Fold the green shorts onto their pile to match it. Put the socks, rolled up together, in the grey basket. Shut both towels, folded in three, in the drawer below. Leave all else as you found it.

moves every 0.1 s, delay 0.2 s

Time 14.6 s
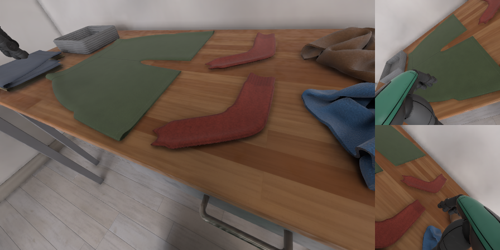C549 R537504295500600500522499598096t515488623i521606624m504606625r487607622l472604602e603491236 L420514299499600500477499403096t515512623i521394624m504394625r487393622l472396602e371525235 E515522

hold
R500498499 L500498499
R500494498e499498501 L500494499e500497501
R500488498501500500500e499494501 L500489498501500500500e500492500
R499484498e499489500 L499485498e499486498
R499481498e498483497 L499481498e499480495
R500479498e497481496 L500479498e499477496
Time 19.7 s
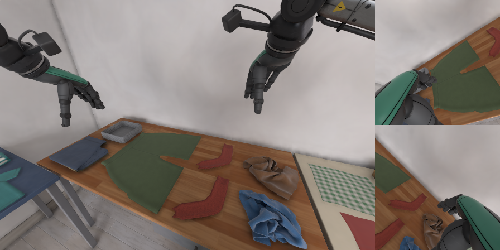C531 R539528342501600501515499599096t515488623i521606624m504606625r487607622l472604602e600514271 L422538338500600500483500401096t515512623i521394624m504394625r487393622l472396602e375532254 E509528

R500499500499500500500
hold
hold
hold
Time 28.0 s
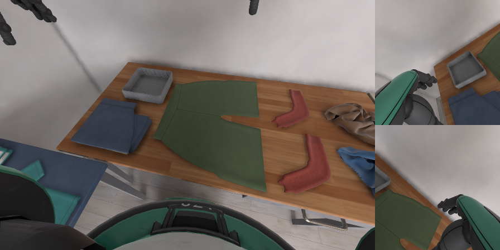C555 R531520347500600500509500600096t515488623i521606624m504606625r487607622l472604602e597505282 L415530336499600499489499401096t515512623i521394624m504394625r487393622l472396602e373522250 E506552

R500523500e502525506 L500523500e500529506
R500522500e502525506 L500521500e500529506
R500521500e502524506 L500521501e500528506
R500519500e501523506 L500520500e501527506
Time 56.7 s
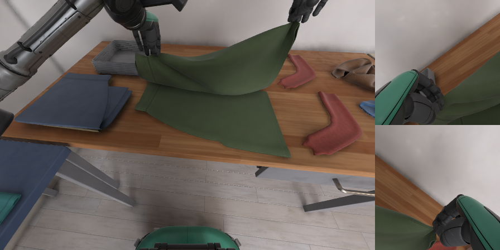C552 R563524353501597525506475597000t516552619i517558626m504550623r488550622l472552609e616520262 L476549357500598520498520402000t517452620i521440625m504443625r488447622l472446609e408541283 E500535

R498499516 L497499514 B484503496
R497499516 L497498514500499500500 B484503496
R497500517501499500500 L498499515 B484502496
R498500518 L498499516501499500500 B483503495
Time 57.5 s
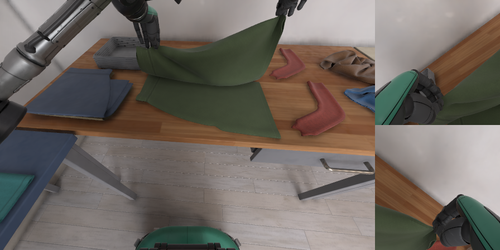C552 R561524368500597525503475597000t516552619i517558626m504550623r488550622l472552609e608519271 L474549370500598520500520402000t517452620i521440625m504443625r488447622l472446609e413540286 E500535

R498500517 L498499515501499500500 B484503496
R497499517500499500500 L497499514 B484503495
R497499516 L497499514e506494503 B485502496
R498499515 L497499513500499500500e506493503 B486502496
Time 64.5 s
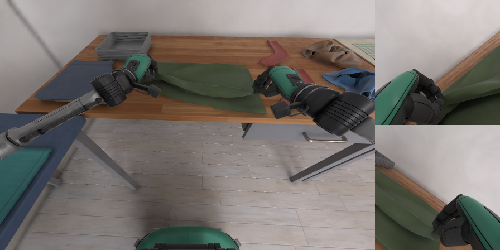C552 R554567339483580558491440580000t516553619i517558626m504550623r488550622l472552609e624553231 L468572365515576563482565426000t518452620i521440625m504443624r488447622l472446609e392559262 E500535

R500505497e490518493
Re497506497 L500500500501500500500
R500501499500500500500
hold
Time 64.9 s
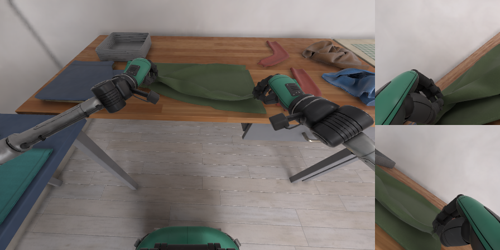C552 R555571338483579559491439579000t516553619i517558626m504550623r488550622l472552609e617568224 L469574364516574565482567428000t518452620i521440625m504443624r488447622l472446609e391560260 E500535

hold
hold
R500501499 L500501499
R500502497500499501500 L499501498
R500503494 L499502497
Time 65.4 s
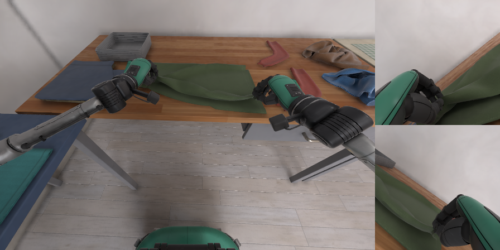C552 R555571337483578560491439578000t516553619i517558626m504550623r488550622l472552609e617568224 L469574364516574565482567428000t518452620i521440625m504443624r488447622l472446609e391561260 E500535

R501505492500499501500e498504490 L499503497
R501506491499498501500e496507487 L499504496
R501507490e496506486 L499505496
R500506490500498501500e496504485 L500504496
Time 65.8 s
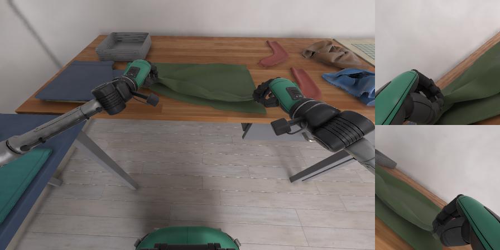C552 R555572335481578559491438578000t516553619i517558626m504550623r488550622l472552609e617569221 L468575363516574565481567428000t518452620i521440625m504443624r488447622l472446609e391561259 E500535

R501508490e496504485 L500505495
R501507491499498501500e495504487 L500504496
R501506492e496504488 L499504496
R500504493e497502491 L499503497
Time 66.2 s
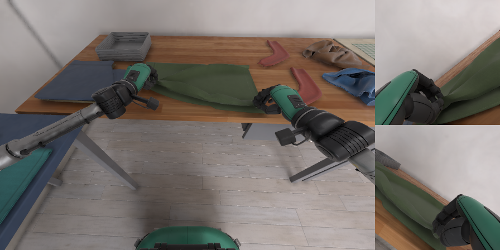C552 R556576331479579558489439578000t516553619i517558626m504550623r488550622l472552609e615571213 L468577361516574565482567428000t518452620i521440625m504443624r488447622l472446609e390562257 E500535

R500503495500499500500e500500494
hold
L500500500
hold
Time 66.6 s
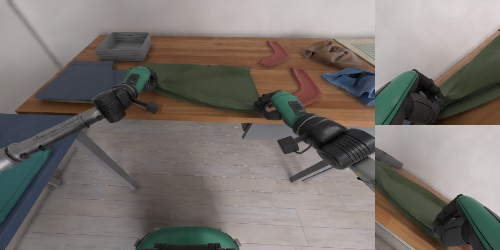C552 R556577328477579557488439579000t516553619i517558626m504550623r488550622l472552609e614572211 L468578361517574565482567428000t518452620i521440625m504443624r488447622l472446609e390562257 E500535

hold
Rt503517491 Lt501484492i499518493m501507497
Rt502510495i503483493m500499499r500501500l500501500 Lt500488495i499516495m501506498
Rt500495502i503491497m500504501r500505500l500505500 L500499499t500490496i499515495
R501499499t499482505i503500499m500510502r500507500l500508500 Lt499495498i500511496m500503498r500498500l500498500
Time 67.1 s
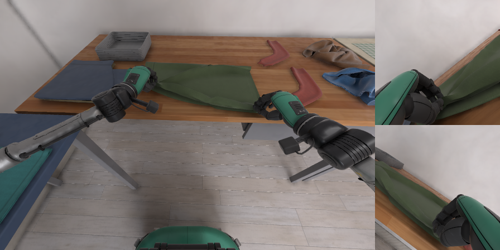C552 R556577328477579557488439579000t516553619i518559626m504550623r488550622l472552609e614572211 L468578360516574565482567428000t517453620i520440626m504443625r488447622l472446609e390562257 E500535

R501498499t499482506i501500500m500508503r500507500l500506500 L500498499t498505501i500504498m500499499r500495500l500495500
Rt499478505i500506500m500511503r500508500l501507500 L500498499t498517503i501494499m500491500r500489500l500487500
R500498499t500492501i500503500m500504501r500505500 L500497499t498514504i500498500m500496501r500494500l500494500
R501498499t500492500i500507500m500507500r500508500l500508500 L500497499t499516503i500492501m500492501r500492500l500491500
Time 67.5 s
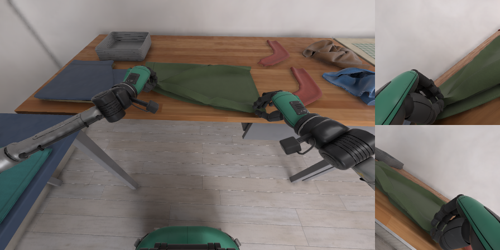C552 R556577328477579557488439579009t515535624i521559626m504559625r488559622l472560609e614571211 L468578360517574565482567428002t516459622i521442624m504441624r488442622l472440609e390562257 E500535

Rt500501500i500501500m500501500r500502500l500503500 L500497499t499506501i500497500m500497500l500497500
R501499500t500495500i500506500m500506500r500506500l500506500 L500498499t500508500i500492500m500492500r500491500l500491500
Rt500499500i500502500m500502500r500502500l500502500 L500498499t500501500i500499500m500499500r500498500l500499500
R500498500t500493500i500507500m500507500r500507500l500507500 Lt500505500i500494500m500495500r500494500l500494500
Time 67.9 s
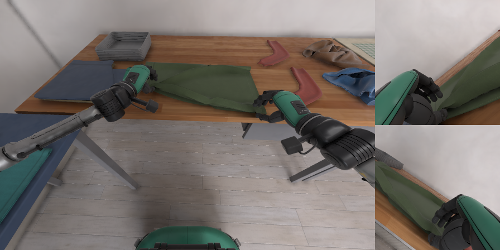C552 R556577328477579557488440579019t515530625i521563626m504564626r488564622l473566609e615571210 L468577360517574565482567428022t515472624i521435625m504435625r488435622l472433609e390562257 E500535

Rt500489500i500511500m500511500r500510500l500511500 Lt500509500i500491500m500491500r500491500l500491500
R500499499r500510500 L500499500
hold
hold
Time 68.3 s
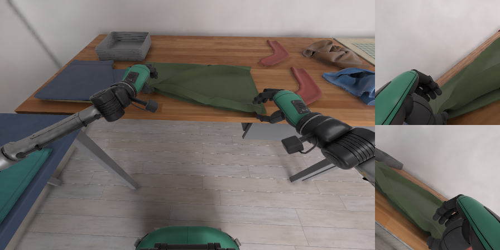C552 R556576328477579557488440579037t515521625i521573626m504573626r488573622l473576609e615571210 L468577360516574565482567428038t515479624i521426625m504427625r488426622l472424610e389562256 E500535

hold
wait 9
R504497498498500500500 L499496494498500500500
R507493495496499499500 L497493489497499500500
R511488493494497499500 L495487487495498501500
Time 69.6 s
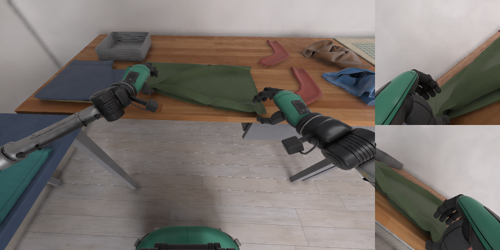C552 R557576328477579557488440579045t515517624i521577625m504577626r488577622l473579609e615569210 L468576359517574565482567428045t515483624i521423625m504423625r488423622l472421610e389561256 E500535

R514484494493496499500 L493484487494497501500
R517480498493496498500 L491479492493497501500
R519477501493497497500 L488477498493497502500e494480504
R521475503493497496500 L487474501492497502500
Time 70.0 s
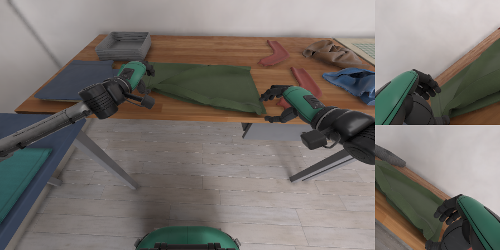C552 R561572325476583550484446583045t515517624i521577625m504577626r488577622l473579609e621560210 L466572355514578560483562423045t515483624i521423625m504423625r488423622l472421610e387557256 E500535

R521474504494497496500 L486473501492497501500
R521473507494498496500 L484472502493498501500
R521472511494498496500 L483472503493498501500
R519473513494498497500 L483473504493497501500
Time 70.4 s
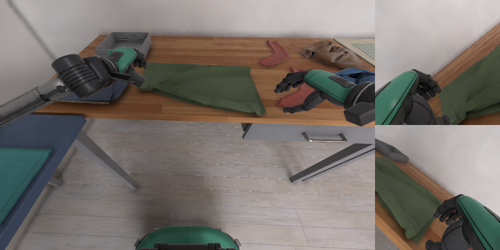C552 R570563326479589540478455587045t515517624i521577625m504577626r488577622l473579609e625550213 L460562354510585552485553416045t515483624i521423625m504423625r488423622l472421610e385550258 E500535

R517476514495498497500 L485476504494498501500
R513481512497499498500 L488481503496498501500
R509486509498500499500 L491487502497499501500
R505493505499500499500 L495493501
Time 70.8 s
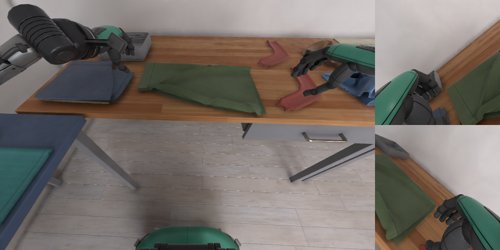C552 R578552331482593532473464589045t515517624i521577625m504577626r488577622l473579609e628540220 L453551355507590544487544411045t515483624i521423625m504423625r488423622l472421610e384544259 E500535

L499497500500500500500
hold
hold
hold
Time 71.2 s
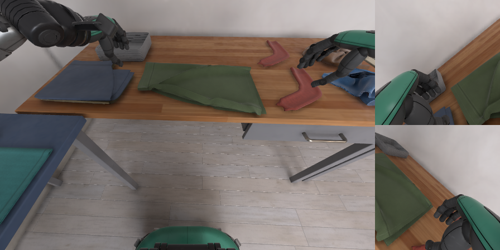C552 R580548333483594530472466590045t515517624i521577625m504577626r488577622l473579609e628536223 L451548356506591541488542410045t515483624i521423625m504423625r488423622l472421610e384542260 E500535

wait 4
R500497499 L500496499
R500490499e500494499 L500489499e503498499
R500480498501500500500e500483498 L500480498501500500500e507495498
R501472498e500474497 L500473498e510491498
R501473497e500470498 L500473498e511490499
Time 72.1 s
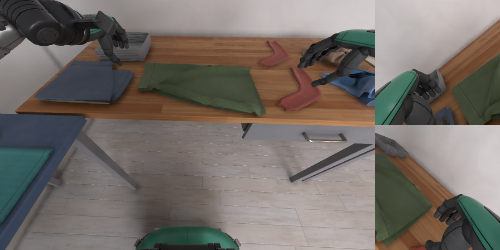C551 R580548334483594530472466590045t515517624i521577625m504577626r488577622l473579609e628535224 L451547357506591542488542410045t515483624i521423625m504423625r488423622l472421610e386544261 E500535

R500475500e500468497 L500476499e510488498
R500480501e500467496 L500479501e509486497
R500480501e500465495 L500480501e508485496
R500479500e500462495 L500480500e509486497
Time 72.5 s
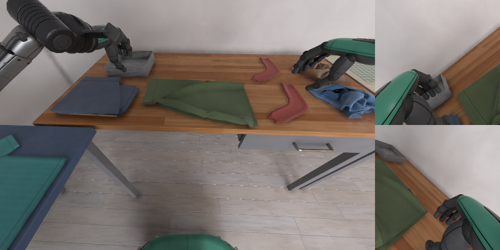C548 R580548339483594531472465589045t515517624i521577625m504577626r488577622l473579609e628537229 L451548362506590542488543410045t515483624i521423625m504423625r488423622l472421610e389551266 E500535

R500481499e500461495 L500482500e509488497
R501484500e500459495 L500484501e510489497
R501489501499500500500e499453495 L501489501499500500500e510490495
Re499464497 L500496501e509498497
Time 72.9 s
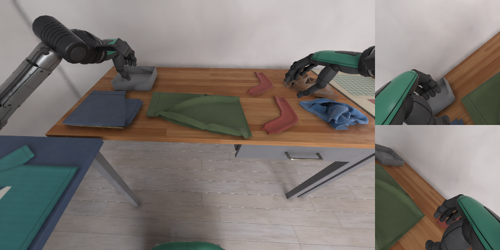C545 R580552345483594531472466590045t515517624i521577625m504577626r488577622l473579609e628529232 L451552368506590542488543410045t515483624i521423625m504423625r488423622l472421610e394557270 E500535

R500501501 L500502500e506504499
hold
hold
hold
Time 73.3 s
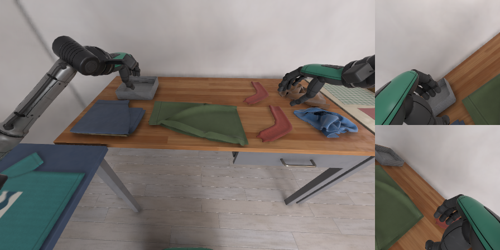C544 R580557348483594530472466590045t515517624i521577625m504577626r488577622l473579609e628525234 L451557371506591541488542410045t515483624i521423625m504423625r488423622l472421610e396563272 E500535

hold
B502500501
B506500504
B510499508
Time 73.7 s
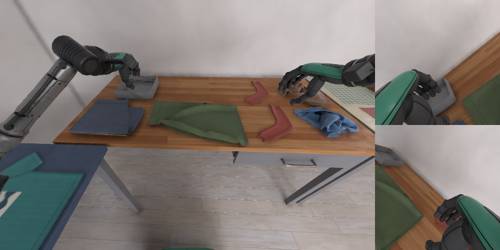C544 R580556348483594530472466590045t515517624i521577625m504577626r488577622l473579609e628525234 L451556371506591541488542410045t515483624i521423625m504423625r488423622l472421610e396563272 E500535

B515498512
B520498515
B525499518
B529498521
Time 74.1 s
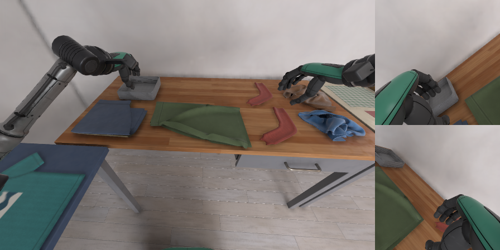C544 R580556348483594530472466590045t515517624i521577625m504577626r488577622l473579609e628525236 L451556371506591542488542410045t515483624i521423625m504423625r488423622l472421610e396563273 E500535

B532498524
B535498526
R500500500 B537498528
B539497530
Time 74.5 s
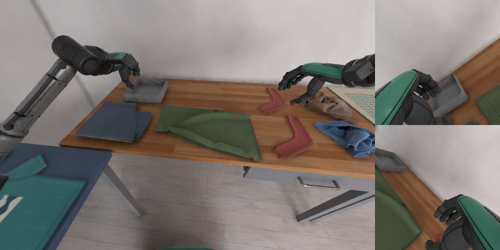C544 R580556348483594530472466590045t515517624i521577625m504577626r488577622l473579609e628525234 L451556371506591542488542410045t515483624i521423625m504423625r488423622l472421610e396563272 E500535

B541497531
B542497531
B542498531
B542498531
